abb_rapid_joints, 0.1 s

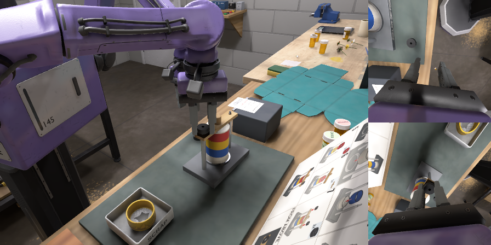R joints 128 4 58 69 106 99 88, 533 7 153, 0 0 -100, -93 -38 0, 26. L joints 168 5 12 119 7 -59 101, 424 190 94, 0 -1 -100, -93 37 0, 46. Torso joints 681. Base. Camera 685 -425 457, -35 77 -54, 92 38 -6
T_ROB_R: MoveAbsJ [128.3,3.7,58.3,69.1,105.6,99.3,88.2], vmax, fine, tool0;
T_ROB_R: g_MoveTo 26.2;
T_ROB_L: MoveAbsJ [167.8,5.2,12.0,119.1,6.5,-59.1,100.7], vmax, fine, tool0;
T_ROB_L: g_MoveTo 46.0;
Set_torso [681.3];
Set_base [0.0,0.0,0.0];

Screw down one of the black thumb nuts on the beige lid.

T_ROB_R: MoveAbsJ [130.3,2.8,55.4,69.6,109.7,96.9,125.6], vmax, fine, tool0;
T_ROB_R: g_MoveTo 18.2;
T_ROB_L: MoveAbsJ [167.9,5.2,11.9,119.0,6.5,-59.2,100.7], vmax, fine, tool0;
